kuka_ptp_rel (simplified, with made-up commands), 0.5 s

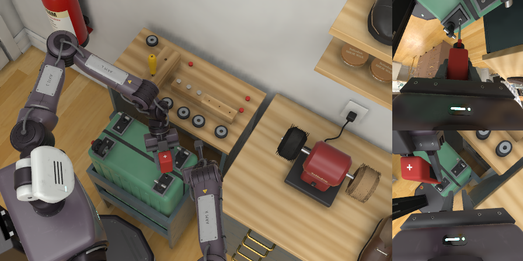R joints 115 31 -117 106 -45 21 -88, 476 -8 975, 2 43 -90, 98 -18 -7, 20. L joints 98 53 -109 113 -46 28 50, 410 65 940, -18 -63 -76, 96 -28 0, 42. Torso joints 710. Base. Camera 188 -439 2448, 23 34 -91, 87 -49 3

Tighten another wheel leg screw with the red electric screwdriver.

R: PTP_REL {A1 -0.08, A2 -0.15, A3 -0.05, A4 -0.35, A5 0.02, A6 0.18, A7 -0.12}
L: PTP_REL {A1 -0.66, A2 -0.40, A3 -0.27, A4 -0.71, A5 0.35, A6 -0.18, A7 -0.54}
L: GRIP(31.8)
